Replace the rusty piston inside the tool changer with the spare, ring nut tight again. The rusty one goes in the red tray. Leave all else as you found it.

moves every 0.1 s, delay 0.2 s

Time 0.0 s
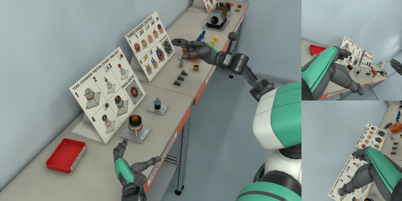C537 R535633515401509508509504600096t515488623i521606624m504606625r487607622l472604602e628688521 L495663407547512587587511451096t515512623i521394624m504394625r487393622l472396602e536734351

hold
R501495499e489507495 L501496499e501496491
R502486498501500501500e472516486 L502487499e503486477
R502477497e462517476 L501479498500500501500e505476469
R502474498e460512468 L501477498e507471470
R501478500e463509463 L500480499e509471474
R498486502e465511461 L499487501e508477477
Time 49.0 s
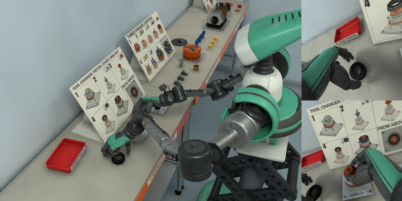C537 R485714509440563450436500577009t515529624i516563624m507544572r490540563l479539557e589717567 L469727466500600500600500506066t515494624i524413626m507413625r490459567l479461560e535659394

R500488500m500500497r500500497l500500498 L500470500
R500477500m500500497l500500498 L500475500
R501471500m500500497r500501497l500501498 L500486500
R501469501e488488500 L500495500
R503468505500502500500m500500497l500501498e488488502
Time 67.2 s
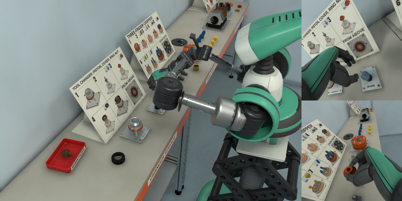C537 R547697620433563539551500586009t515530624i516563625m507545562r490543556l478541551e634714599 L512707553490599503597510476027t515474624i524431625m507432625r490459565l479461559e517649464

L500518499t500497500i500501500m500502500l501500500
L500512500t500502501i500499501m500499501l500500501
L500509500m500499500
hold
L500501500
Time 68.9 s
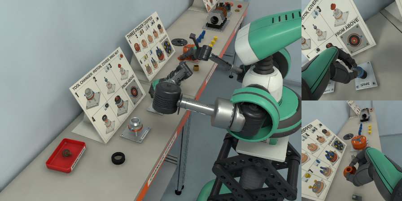C537 R547697620433563539551500586009t515530624i516563625m507545562r490543556l478541551e634714599 L513719553490599503597510476007t515466625i524445626m507443626r490459566l478461560e516655465

Lt501490497i499503498m499502498r500500499l501500498
Lt501488497r500500497l501500497
Li499504498m499503498
L500499499500499500500t501491497r500500497l501500497
L500499499500497500500i499506498m500504498r500500497
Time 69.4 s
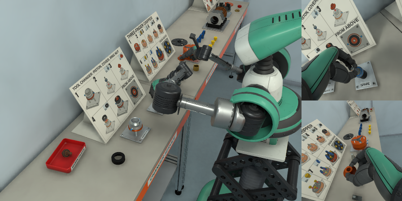C537 R547697620433563539551500586009t515530624i516563625m507545562r490543556l478541551e634714599 L512720553490599503597510476004t515464624i524446625m506445625r490459565l479461558e516655465

L500499500500495500500l501499497
L500497500500495500500r500500497
L501487500t500492498l500500498
L501474500t500491498r500499497l500500498
L500462499m500505498e502481497
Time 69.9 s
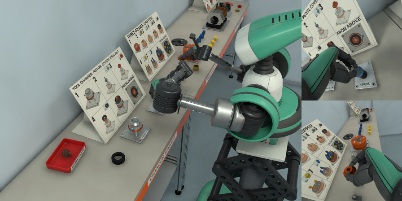C537 R547697620433563539551500586009t515530624i516563625m507545562r490543556l478541551e634714599 L512719553490600502598510482003t515464624i525447625m506445625r490460560l479460554e517656466

L499456496500499500500t501490497r500499498l500499498e502478493
L494456488500498500500t501489496i498505498m500506497r500499498e501480487
L488462478500497500500l500499499e499484478
L481476466500495500500i498506498r500499499e496491466
Rt503512497 L475487456500494500500r499498499l500499500e496496459
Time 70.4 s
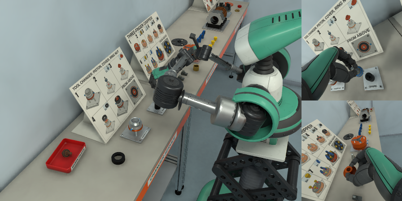C537 R547697620433563539551500586009t515530624i516563625m507545562r490543556l478541551e634714599 L511700551490599502598510484003t515463624i524447625m506445625r490459557l479460551e517647463

L472496452500494499500e497502455
L472498452500494500500e500502455
L473500452499493500500
L473500452499493500500
Rt500512497 L475505455499494500500
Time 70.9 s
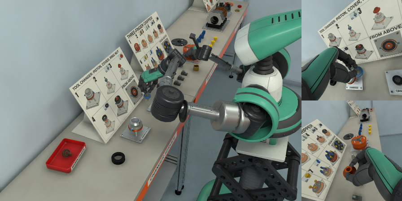C537 R547697620433563539551500586009t517530624i516563625m507545562r490543556l478541551e634714599 L498694529490599502599510494003t515463624i524447625m506445625r490457556l478458551e516645441

L478511461500494500500e507508467
L486519475e505507480
L494524490
L499525498
L500521500
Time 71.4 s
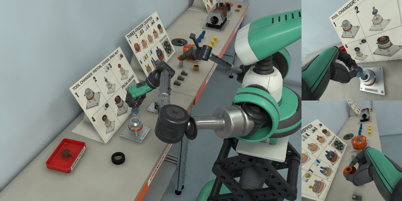C537 R547697620433563539551500586009t517530624i516563625m507545562r490543556l478541551e634714599 L486698508490599500599510504003t515463624i524447625m506445625r489457556l478458551e519649422

L500511500
hold
hold
hold
hold
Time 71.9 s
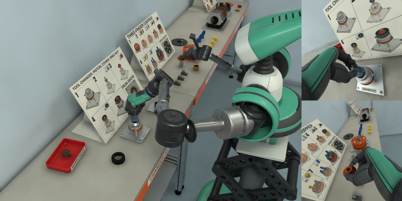C537 R547697620433563539551500586009t517530624i516563625m507545562r490543556l478541551e634714599 L486707507490599500599510504003t515463624i524447625m506445625r489457556l478458551e518653422

L501501501
L502503502
Rt500512497i502488496 L502504502
L501504501
L500504500
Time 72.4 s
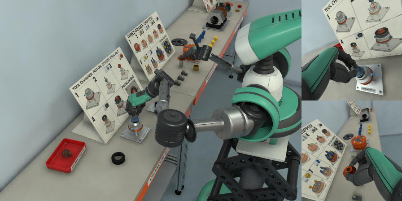C537 R547697620433563539551500586009t517530624i516563625m507545562r490543556l478541551e634714599 L486708508490599500599510504003t515463624i524447625m506445625r489457556l478458551e518653423

L500504500
L500505500
L501505500
L501504500
L500504500
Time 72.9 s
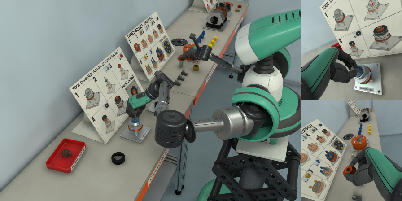C537 R547697620433563539551500586009t516529624i516562625m507545562r490543556l478541551e634714599 L486711508490599500599510504003t515463624i524447625m506445625r489457556l478458551e518654423

L500505500
L501505500
L501504500
L500503500
L500504500
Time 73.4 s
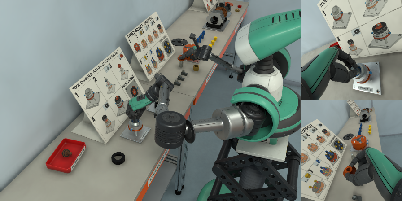C537 R547697620433563539551500586009t516529624i516562625m507545562r490543556l478541551e634714599 L486714508490599500599510504003t515463624i524447625m506445625r489457556l478458551e518656423

L500504500
hold
hold
L500500500
hold
L500500500
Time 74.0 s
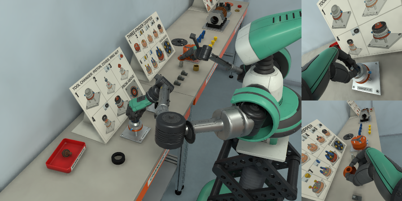C537 R547697620433563539551500586009t516529624i516562625m507545562r490543556l478541551e634714599 L486715508489599500599511504002t515463624i524447625m506445625r489457556l478458551e518656423

hold
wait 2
R495499490500497500500 Lt501494499i499503499m500503499
R488500478500493500500 Lt501500500i500501500m500501500
R482500466500489500500 Lt500501500i500499500m500499500
R478500459500486500500e483504495 Lt500502500i500498500m500498500
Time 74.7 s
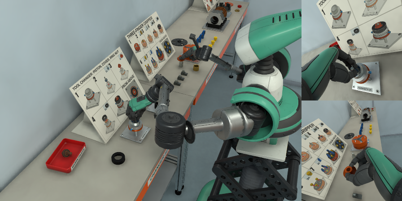C537 R545697617432563537548500588009t516529624i516562625m507545562r490543556l478541551e633714599 L486715508490599500599510504003t515464624i524447625m507445625r489457556l478458551e518656423

R476500455500485500500e481503494 Lt500502500i500497500m500497500
R476500455500485500500e479504492 L501499500t500503500i500497500m500497500
R476499455500485500500e478504490 L501491500t500508500i500489500m500490500r500502503l501502502
R475500455500485500500e478504489 L500483499t500513500i500485500m500486500r500501503l501503503
R475499455500484501500e478504488 L499476497t500512500i499485500m500486500r500502506l500502505
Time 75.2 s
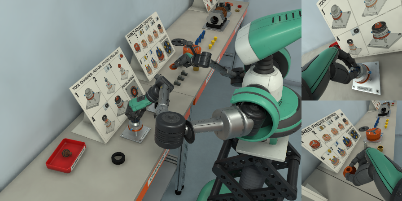C537 R533697594425563519525500597009t516529624i516562625m507545562r490543556l478541551e623716595 L486714508490599500599510504011t515468624i524443625m506441625r490457556l478458551e518656423

R475500455500484500500e478504488 L498476493m500492500
R475500455500485500500e478502487 L492484481500499498500l500500503
R475499455499485500500e478501486 L486495467500499497500r500500502
R475499454499484500500e479501486 L483505458500499497500r500500502l501500502
R475500454500485500500e479500486 L482509455500500497500r500500502
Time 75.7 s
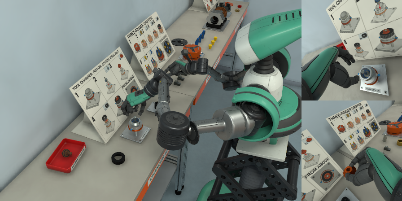C537 R519697569422563498497500600009t516529624i516562625m507545562r490543556l478541551e611718589 L484705502491600500599509505040t515481624i523426626m507426625r490459562l478461557e520653419

R475500455500485501500e480499485 L481511455500500497500r500500502l501500502
R475500456500485501500e480498485 L481511455500499497500
R475500456500485500500e480497484 L482511456500499497500
R475499455500484500500e480496483 L483510459500499497500r500501501
R474500455499484500500e481495483 L487508468500500497500
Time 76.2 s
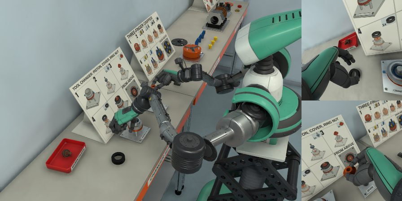C537 R505698544426563477470500595009t516529624i516562625m507545562r490543556l478541551e599717581 L474710479497600500600503506040t515481624i523426626m507426625r490459565l479461559e530657401

R474500456499485500500e481494483 L491506478
R474500456500485500500e481492483 L496502489
R475501457500485501500e482492483
R479507464500488501500e488495486
R484514473499491500500
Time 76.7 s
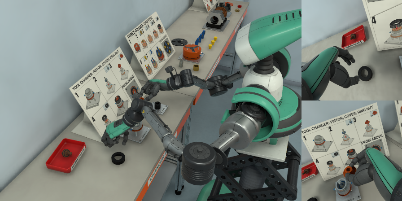C537 R491698519436563457445500583009t516529624i516562625m507545562r490543556l478541551e588714571 L469713466500600500600500506040t515481624i523426626m507426625r490460566l479461560e537660393

R491517486499495500500
R497517496
R500511501
hold
L500500500
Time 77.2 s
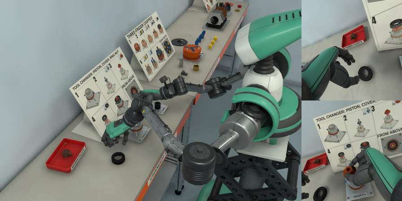C537 R485705508440563450436500577009t516529624i516562625m507545562r490543556l478541551e585714566 L469713466500600500600500506040t515481624i523426626m507426625r490460566l479461560e537660393

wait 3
R500501501 Lt500505500i500494500m500495500
R500503502 Lt500511500i500489500m500489500
R500505501 Lt500515500i500485500m500485500
R500505500
R500505500
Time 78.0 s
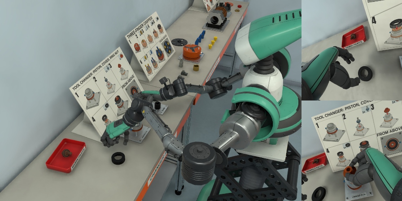C537 R485706509440563450436500577009t516529624i516562625m507545562r490543556l478541551e586715566 L469713466500600500600500506055t515488625i523418626m507418625r490460566l479461560e537660393

R500505500
R500505500
R501505500
R501506500
R500506500
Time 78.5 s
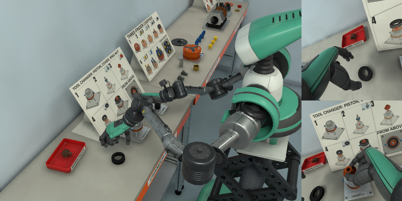C537 R485709509440563450436500577009t516529624i516562625m507545562r490543556l478541551e587716566 L469713466500600500600500506072t515497624i524410626m507410625r490460566l479461560e537660393

R500505500
R500505500
R500505500
R500505500e501500504
R501505500
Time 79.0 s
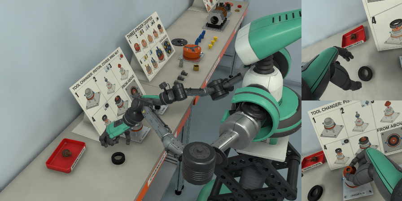C537 R485713509440563450436500577009t516529624i516562625m507545562r490543556l478541551e589717566 L469713466500600500600500506072t515497624i524410626m507410625r490460566l479461560e537660393

R501505500
R500504500
hold
hold
hold
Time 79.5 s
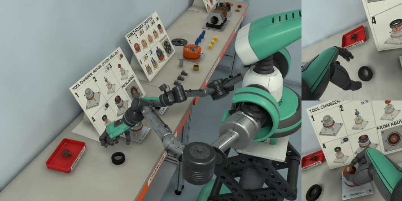C537 R485715509440562450436500577009t516529624i516562625m507545562r490543556l478541551e589717567 L469713467500600500600500506072t515497624i524410626m507410625r490460566l479461560e537660393

hold
hold
hold
Rt499513496i501489497 L499500500
hold
hold
hold
R500500500500500500500
hold
hold
hold
R500500500
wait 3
Rt500508498i501492498 L500509500
Rt500502499i500497499 L500519500
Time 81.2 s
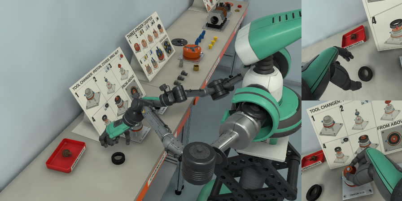C537 R485714509440562450436500577009t515530624i515563625m507545562r490543556l478541551e589717567 L469713466500600500600500506072t515497624i524410626m507410625r490460566l479461560e537660393

Rt500499500i500501500 L500529500
Rt500499500i500501500 L500534500
Rt500498500i500502500 L500533499
Rt500498500i500502500 L500528499
Rt500494500i500506500m500499502r500499502l500499502 L500522500
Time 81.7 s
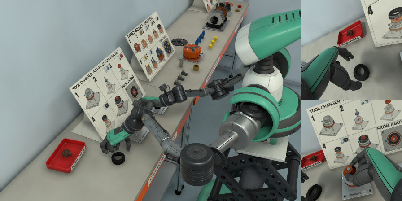C537 R485715509440562450436500577012t515528624i515565625m507545562r490543556l478541551e589717567 L469724466500600500600500506072t515497624i523410626m507410625r490460566l479461560e536662394

Rt500491500i500509500m500499507r500498504l500499503 L500516500
Ri500508500m500499509r500497505 L501509500
Rm499499507r500499506l501499505
Rm499500505
Rr500500504l501499504
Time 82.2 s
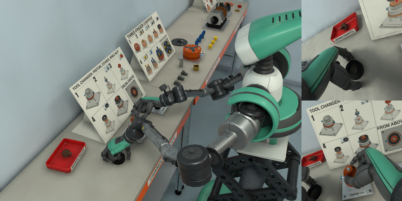C537 R485715509440562450436500577024t515520624i515574625m507544569r490541560l478540554e589717567 L469735466500600501600500506072t515497624i523410626m507410625r490460566l479461560e535665395

R501498501l500500502 Lt500498500i500502500m500503500
R506492505m500500501r500500502l500500502 Lt500492500i500508500m500508500
R512485511r500500501 Lt500488500i500511500m500512500
R519480519500503499500 Lt500489500i500511500m500512500
R523479527500507499500 Lt500494500i500503500m500503500
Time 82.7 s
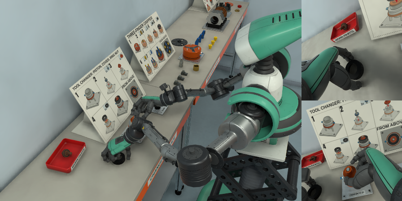C537 R486713510440562450436500577026t515518624i515576625m506543574r490540566l479539559e590717568 L469735466500600501600500506067t515494625i523413626m507412625r490460566l479461560e535665395

R525484535500512500500e512502515 Lt502478497i499509499m500508498r500500498l500499498
R527490543500517500500e515503516 Lt503463491i499516497m499515496r500500497l501500497
R528492547500520500500e516504514 Lt504460488i498520496m499517494l501500497
R528493548500521500500e516504512 Lt504458487i498523495m499521494r500500497l501500497
R528493547500521500500e515502511 Li498524495r500500497
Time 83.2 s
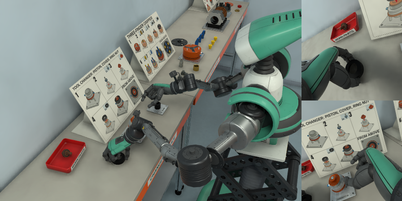C537 R498704526433563460449500586026t515518624i515576625m506543574r490540566l479539560e596718575 L469735466500600501600500506051t515486624i524420626m506421625r490460564l479461558e535665395

R528493547500521500500e513501511 L500497500t503460487l500500498
R528492547500521499500e512500511 L500486500t503464490i498520496m500518495r500500497l500500498
R528492548500521499500e511500511 L500472501t502470492i498517497m500515496l500499498
R527492547500521500500e511498511 L500457501t501475495i498515498m501513497r500499497l500499498
R526493545500520500500e511500508 L501449502500498500500t501478496i499513498m501511498l500499498
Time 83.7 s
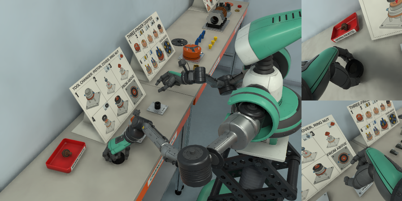C537 R513701552423563488484501599026t515518624i515576625m506543574r490540566l479539560e604720582 L469733466500600501600500506050t515486624i524420625m506421625r490460560l479461554e535664394

R521493536501516500500e510508494 L504446511500493500500t501480496i499512498m500510498r500499498
R514496526501512500500e508514483 L509452523500486499500t501480497r500499499l500499499
R507499514500507500500e503510486 L514468537500477499500t502476496i498513499m500511498l500499499e470481538
Re500504494 L518483547500470500500t503466492i498518497m500516496r500498499e462481555
L520494553499466500500t503461489i498520496m500518495e463484566
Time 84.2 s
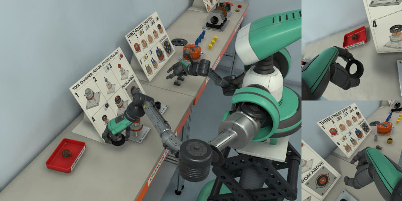C537 R525697573423563511515500599026t515518624i515576625m506543574r490540566l479539560e610722582 L471708471500600501599500516051t515487624i524420625m506421625r490459557l478459551e533659397

R500500501 L522499555499465499500e469485574
L522501555500466500500t503462490e478482579
L521502551500468500500t503464490i498519496m500517495e489480573
L515509535500477500500t503467492i498517497m500515496e497484553
R500498500500500500500 L508514519500487500500t503471494i498515498m500513497e501489531
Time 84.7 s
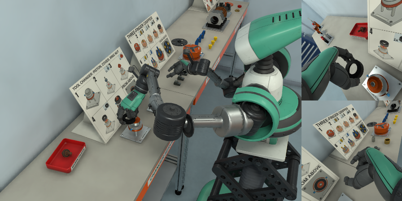C537 R526697575423563513517500599026t515518624i515576625m506543574r490540566l479539560e610723580 L481704497500600501572499569050t514486624i524421625m506421625r490457556l478458551e517649431

L503518507t503474495i498513498m499512497e501495516
L501516502t502476495m500511497e501496508
L500508500t502477496i499512498e501496503
L500502500i499513498
Lt502472495i498515498m500513497
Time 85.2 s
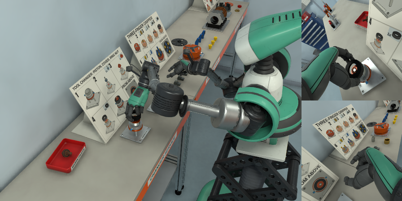C537 R526697575423563513517500599026t515518624i515576625m506543574r490540566l479539560e610723580 L486712508500600500554500584051t515487624i524420625m506421625r490457556l478458551e516644448

Lt502469493i498516497m499514496
L500500499t503465491i498518497m499515496
L501501499t503465491m500516496
L502503499t503464491i498519497
L501504500t503465491
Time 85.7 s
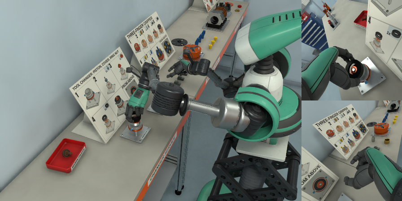C537 R526697575423563513517500599026t515518624i515576625m506543574r490540566l479539560e610723580 L486712508501600500555499584051t515487624i524421625m506422625r490457556l478458551e516644448

L500504500t503466492i498518497
L500504500t502469493i498517497m500514496
L500504500t502471494i498516498m500513497
L501504500t502473495i498515498m500512497
L501505500t502474495i498514498
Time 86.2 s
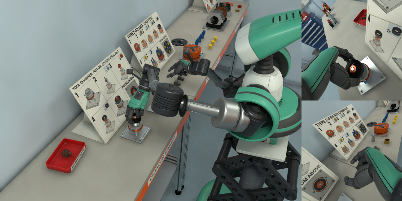C537 R526697575423563513517500599026t515518624i515576625m506543574r490540566l479539560e610723580 L486715507500600500555499584051t515487624i524421626m507421625r490457556l478458551e516645448

L500506500
L500504500t502474495m500511497
Lt503471494i499515497m500513497
Lt503469493i499516497m500514496
Lt503468493i498517497m500515496
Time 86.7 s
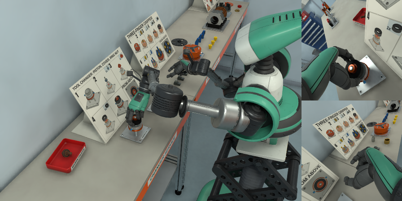C537 R526697575423563513517500599026t515518624i515576625m506543574r490540566l479539560e610723580 L486717507500600500555500584051t514487624i523421626m506421625r490457556l478458551e516646448

hold
L500501501500501500500
L500501500500507500500
L500501500500515500500
L499501500500532500500e501493476
L499501500500548500500
L499501500500555500500e507495454
